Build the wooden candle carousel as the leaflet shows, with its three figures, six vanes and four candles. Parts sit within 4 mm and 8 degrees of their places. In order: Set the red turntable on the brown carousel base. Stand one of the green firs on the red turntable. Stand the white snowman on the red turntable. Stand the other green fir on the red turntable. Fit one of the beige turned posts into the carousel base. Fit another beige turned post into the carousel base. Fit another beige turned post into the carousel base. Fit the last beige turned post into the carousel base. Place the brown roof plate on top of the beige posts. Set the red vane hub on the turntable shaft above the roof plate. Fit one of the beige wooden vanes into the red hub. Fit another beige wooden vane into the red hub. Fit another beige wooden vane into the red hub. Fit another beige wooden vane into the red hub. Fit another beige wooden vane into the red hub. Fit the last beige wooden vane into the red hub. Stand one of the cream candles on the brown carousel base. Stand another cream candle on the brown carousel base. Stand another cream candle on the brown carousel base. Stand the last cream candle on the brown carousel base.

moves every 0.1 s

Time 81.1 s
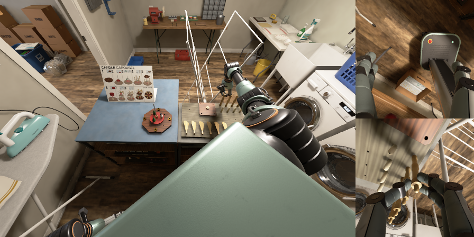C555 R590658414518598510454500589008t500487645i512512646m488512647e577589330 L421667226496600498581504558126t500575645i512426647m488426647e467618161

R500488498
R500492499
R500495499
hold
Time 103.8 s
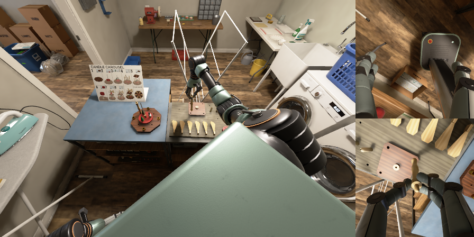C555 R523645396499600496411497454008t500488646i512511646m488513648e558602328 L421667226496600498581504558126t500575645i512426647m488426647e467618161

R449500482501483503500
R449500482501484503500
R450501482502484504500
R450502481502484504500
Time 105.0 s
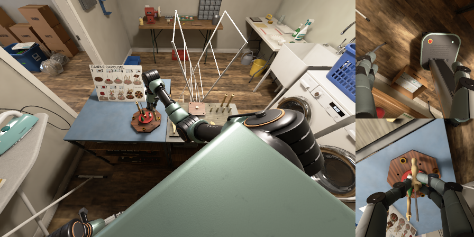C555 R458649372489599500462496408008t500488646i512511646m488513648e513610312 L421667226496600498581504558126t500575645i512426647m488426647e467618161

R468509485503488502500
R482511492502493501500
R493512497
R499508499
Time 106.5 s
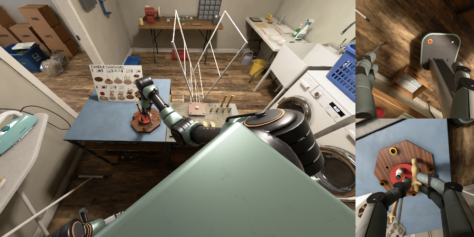C555 R451655370487599501470497405008t500488646i512511646m488513648e508610308 L421667226496600498581504558126t500575645i512426647m488426647e467618161

R502501500
R501502500
R501502500
hold
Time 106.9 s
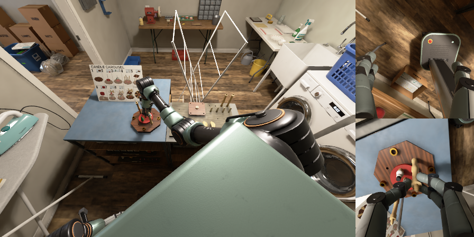C555 R452656370487599501470497405008t500488646i512511646m488513648e508610308 L421667226496600498581504558126t500575645i512426647m488426647e467618161

hold
R500499499
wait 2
R500499499
R500500498
hold
R501501499
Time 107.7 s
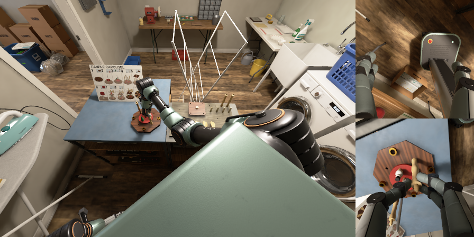C555 R451656370487599501470497405008t500488646i512511646m488513648e508610308 L421667226496600498581504558126t500575645i512426647m488426647e467618161

hold
R501501499
R501502499
R501502499
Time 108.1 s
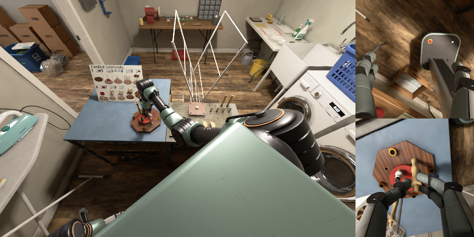C555 R451657370487599501470497405008t500488646i512511646m488513648e508610308 L421667226496600498581504558126t500575645i512426647m488426647e467618161

R501501499
hold
hold
hold
R500502499
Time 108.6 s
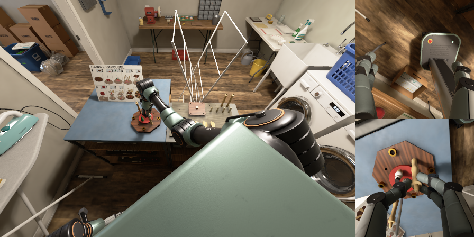C555 R451658370487599501470497405008t500488646i512511646m488513648e508610307 L421667226496600498581504558126t500575645i512426647m488426647e467618161

R500504499
R501505499
R501505499
hold
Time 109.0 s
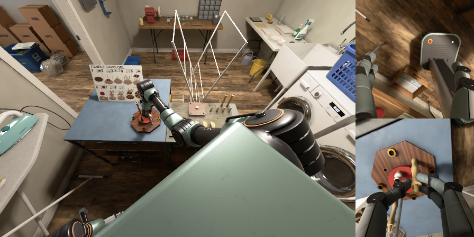C555 R451660370487599501470497405007t500488646i512511646m488513647e508611307 L421667226496600498581504558126t500575645i512426647m488426647e467618162

hold
Rt500506497i500497499m500492497
Rt500502499i500499500m500497499
Rt500499500i500501500m500501500
Rt500498500i500502500m500502500
Rt500497500i500504500m500503500
Rt500496500i500505500m500504500
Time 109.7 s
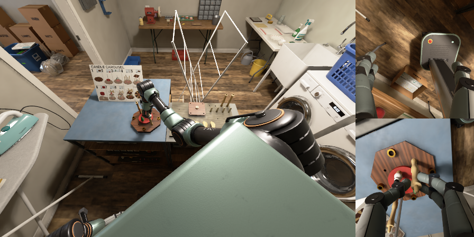C555 R451660370487599501470497405012t500485646i512513646m488515648e508611307 L421667226496600498581504558126t500575645i512426647m488426647e467618161

R501499500t500493500i500508500m500507499
Ri500505500m500505499
hold
hold
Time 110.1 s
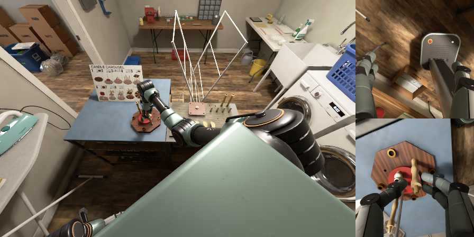C555 R451660370487599501470497405025t500478646i512520646m488521647e508611307 L421667226496600498581504558126t500575645i512426647m488426647e467618161

Ri500501500
R501496499
R501493499
R502488499
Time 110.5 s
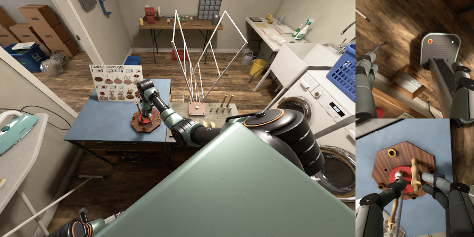C555 R451659370488599501470497405026t500478646i512520646m488521647e508611307 L421667226496600498581504558126t500575645i512426647m488426647e467618161

R503484499
R505481500500502501500
R509482501499505501500
R515485503498508500500
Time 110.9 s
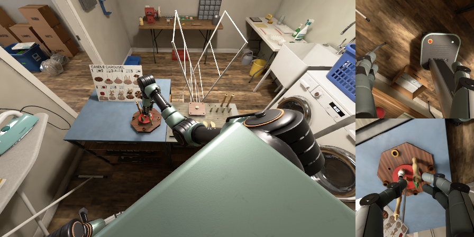C555 R454651370487599501466496406026t500478646i512520646m488521647e509611308 L421667226497600498581504558126t500575645i512426647m488426647e467618162

R521487506497511500500
R528490509496514500500
R534492511497516499500
R540494514498519498500
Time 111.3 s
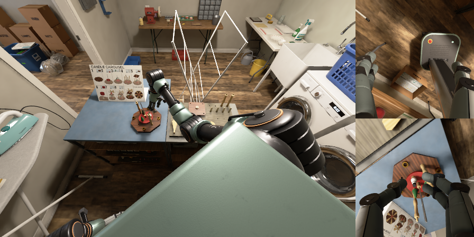C555 R467647374488599500446493416026t500478646i512520646m488521647e517612312 L421667226497600498581504558126t500575645i512426647m488426647e467618161

R545495515498521498500t500499499i500502500m500501500
R548497516498522498500
R551497518498523497500t500499500i500501500
R552498518499523496500
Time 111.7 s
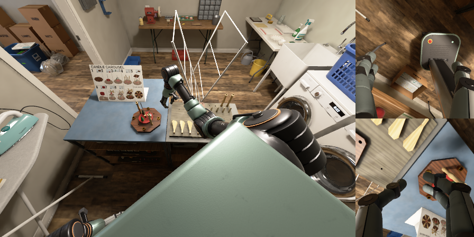C555 R488646382491600501421493439028t500477645i512522646m488522647e533613318 L421667226496600498581504558126t500575645i512426647m488426647e467618161

R552498518500523495500
R552499517500523495500
R552498517500524495500
R551498516500523496500
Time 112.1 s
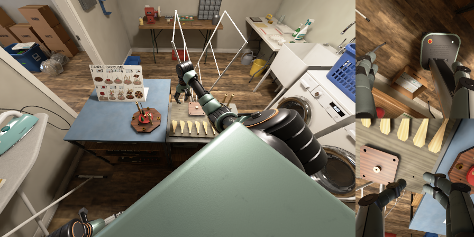C555 R511646390499600502404500471028t500477646i512522646m488522647e549609322 L421667226496600498581504558126t500575645i512426647m488426647e467618161

R551498516500523496500
R552498516501524495500
R553498516501524495500
R551497515502524496500
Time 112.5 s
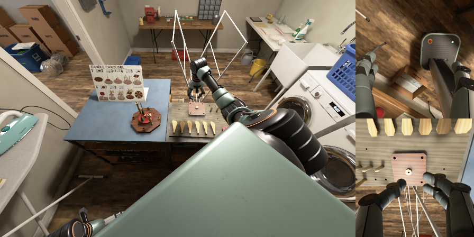C555 R534646397506600502400506507028t500477646i512522646m488522647e563603325 L421667226496600498581504558126t500575645i512426647m488426647e467618161

R551497515503525496500
R552497514503525496500
R552497514504525497500
R552497514505525497500
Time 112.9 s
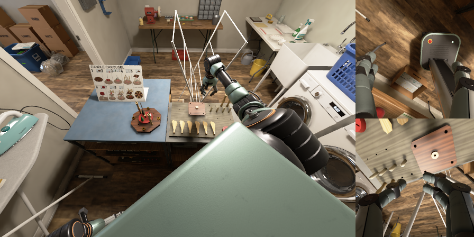C555 R557645404512599503411510544028t500477646i512522646m488522647e574596327 L421667226496600498581504558126t500575645i512426647m488426647e467618161

R552497514505525497500
R549498513505524498500
R547498512506523499500
R541499510506521499500
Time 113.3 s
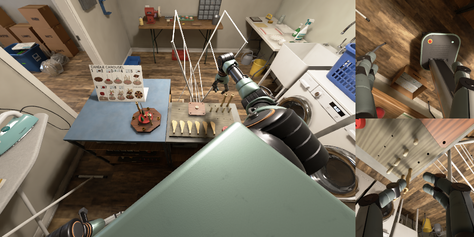C555 R578645410516599505432507573028t500477646i512522646m488522647e581589328 L421667226496600498581504558126t500575645i512426647m488426647e467618161

R536500508506519499500
R529502506506517500500
R523503504505514500500
R515506503504509500500
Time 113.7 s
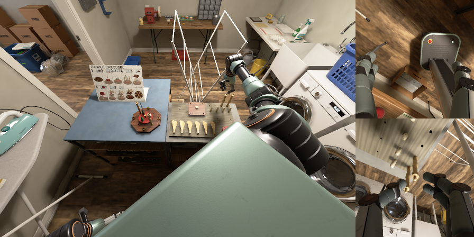C555 R590647413518598509452501587028t500477646i512522646m488522647e584586328 L421667226496600498581504558126t500575645i512426647m488426647e466618161

R509509502503505500500
R505509501501503500500
R502505500
R500502499
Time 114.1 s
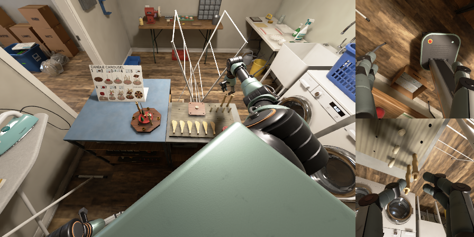C555 R592650413518598509455500589028t500477646i512522646m488522647e582586329 L421667226496600498581504558126t500575645i512426647m488426647e466618161

hold
hold
hold
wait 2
R499497498
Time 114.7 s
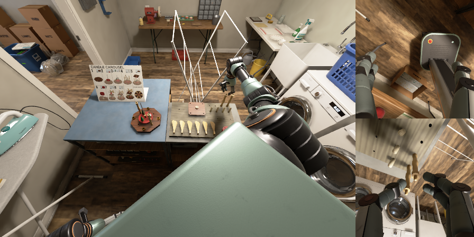C555 R592651413518598509455500589028t500477646i512522646m488522647e582587329 L421667226496600498581504558126t500575645i512426647m488426647e467618161

hold
R499498498
hold
hold
R501504499
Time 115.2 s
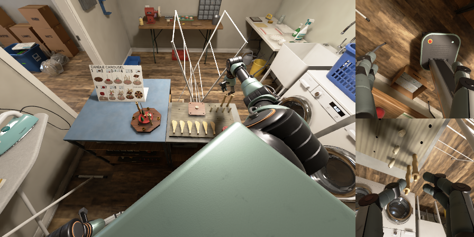C555 R591650413518598509455500589028t500477646i512522646m488522647e582587328 L421667226496600498581504558126t500575645i512426647m488426647e467618161

R502509500
R502515501
R503519502
R503517501
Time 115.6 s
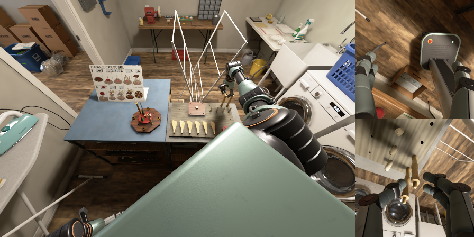C555 R593658414518598509455500589028t500477646i512522646m488522647e578588330 L421667226496600498581504558126t500575645i512426647m488426647e467618161

R502511500
R501505499
hold
hold
Rt500505500i500496500m500495500
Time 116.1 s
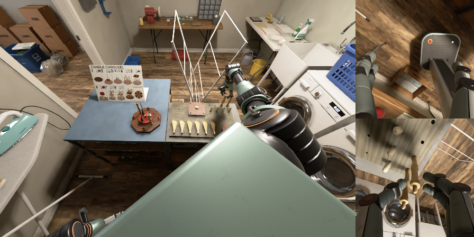C555 R593660415518598509455500589028t500477646i512522646m488522647e576589331 L421667226496600498581504558126t500575645i512426647m488426647e467618161

hold
R500499499t500506500i500496500m500495500
Rt500506500i500495500m500495500
Rt500505500m500495500
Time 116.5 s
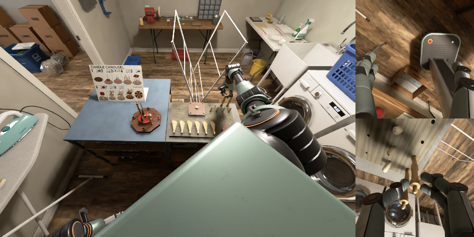C555 R593661415518598509455500589017t500483646i512517646m488516647e576589331 L421667226496600498581504558126t500575645i512426647m488426647e467618161

Rt500506500i500495500m500495500
Rt500506500i500495500m500494500
Rt500500499i500495500m500499499
Rt500503499i500499500m500497499
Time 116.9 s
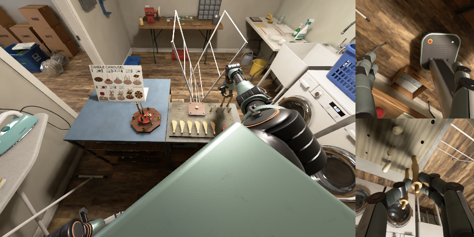C555 R593660415518598509455500589010t500486646i512513647m488513648e576588331 L421667226496600498581504558126t500575645i512426647m488426647e467618161

Rt500507497i500497498m500495497
Rt500509497i500497498m500494498
Rt500507497
hold
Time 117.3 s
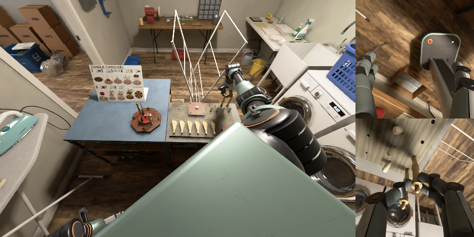C555 R593661415518598509455500589009t500488646i512513646m488513647e576588331 L421667226496600498581504558126t500575645i512426647m488426647e467618161

R500495498
R500492498
R500488498
R500487498
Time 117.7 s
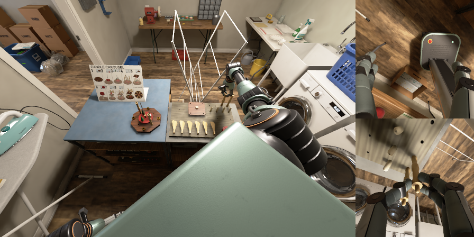C555 R593658414518598509455500589009t500488645i512513646m488513647e577588330 L421667226496600498581504558126t500575645i512426647m488426647e467618161

R500488499
R500491499
hold
R500497498
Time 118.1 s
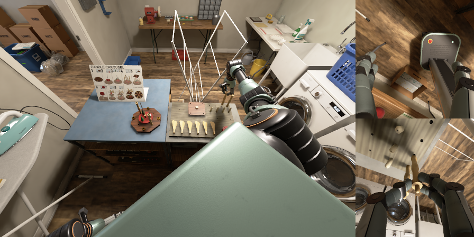C555 R593655415518598509455500589009t500488645i512513646m488513647e579587330 L421667226496600498581504558126t500575645i512426647m488426647e467618161

hold
hold
R499492499500499500500
R496486498500498500500
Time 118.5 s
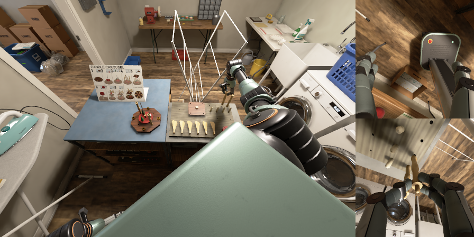C555 R593654415518598509454500589009t500488645i512513646m488513647e579587330 L421667226496600498581504558126t500575645i512426647m488426647e467618161

R487485497498494499500
R477487496497489499500
R465488495496485500500
R456488493495482500500
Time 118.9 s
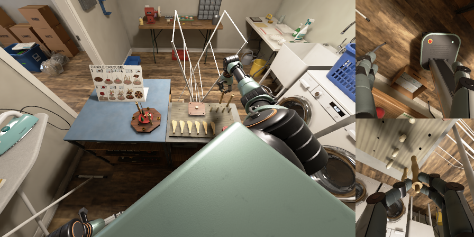C555 R584649414518598508442504581009t500488645i512513646m488513647e579588329 L421667226496600498581504558126t500575645i512426647m488426647e466618161

R450489493496481500500
R447490493497482500500
R448490492497483501500
R447490492496483502500
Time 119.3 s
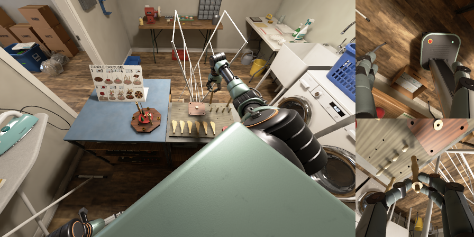C555 R561644411515599508422507562009t500488645i512513646m488513647e572593330 L421667226496600498581504558126t500575645i512426647m488426647e467618161

R448492492496483502500
R447494492497484503500
R447496491498485503500
R445497490499484503500
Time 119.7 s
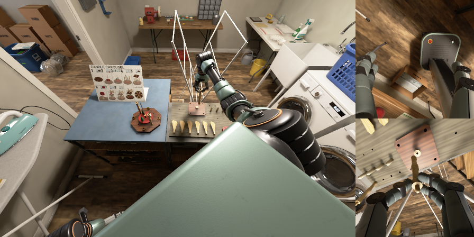C555 R538642408510599506409507540009t500488645i512513646m488513647e559598331 L421667226496600498581504558126t500575645i512426647m488426647e467618161

R446499491499484503500
R447501491499484503500
R448503490500485503500
R448503489501485503500
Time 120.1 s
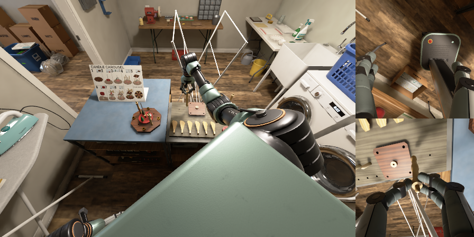C555 R515643405504600507402503517009t500488645i512513646m488513647e545601330 L421667226496600498581504558126t500575645i512426647m488426647e467618161

R447503489501485503500
R446503490501485503500
R446504489501484503500t500505498
R447504489502484503500
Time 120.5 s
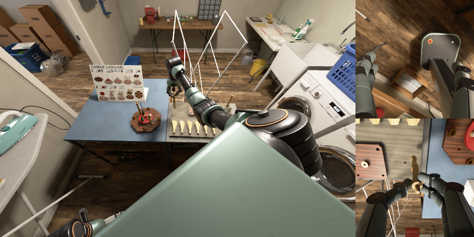C555 R491645401498600508400499494009t500488645i512513646m488513647e529603328 L421667226496600498581504558126t500575645i512426647m488426647e467618161

R448504489503485503500
R448503489503485503500
R449505488503484503500
R450506489504483503500
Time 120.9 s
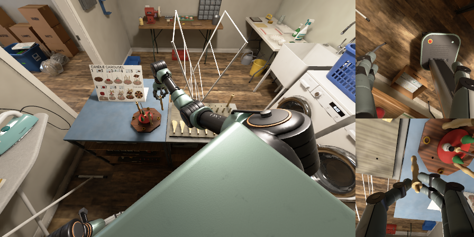C555 R468648397492599511405495471009t500488645i512513646m488513647e515601324 L421667226496600498581504558126t500575645i512426647m488426647e467618161

R456509491505485502500
R466510493505488501500t500506498i500495498m500494498
R479513496503492501500
R493512500t500507497i500494498m500493497
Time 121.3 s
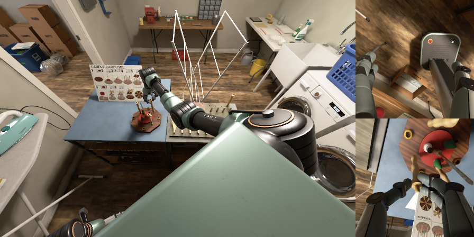C555 R453653395488598515412496453009t500487646i512513646m488513647e507598322 L422667226497600498581504558126t500575645i512426647m488426647e468618161

R499508500i500495498
hold
hold
hold
hold
